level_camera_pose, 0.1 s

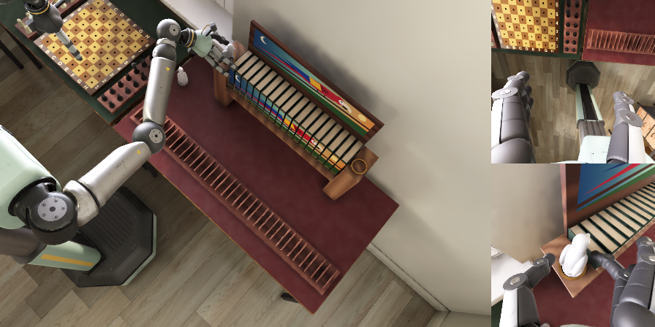R 3 1204 808, 81 58 11, 21 -11 -97, 56, tips 0 -38 145, 23 95 135, 0 36 147, -23 94 136. L -505 1045 715, 0 100 0, 74 0 -67, 126, tips 0 76 145, 23 -74 147, 0 -74 147, -23 -74 147. Base. Camera 1552, 6 95 30, 100 -6 0
R501801452581558511521489403056t500500500i500500500m500500500r500500500 L374761429500600500574500433126t500500500i500500500m500500500r500500500 B500500500

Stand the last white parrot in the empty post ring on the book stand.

R500800452581558511521489403056i500506496r500507494
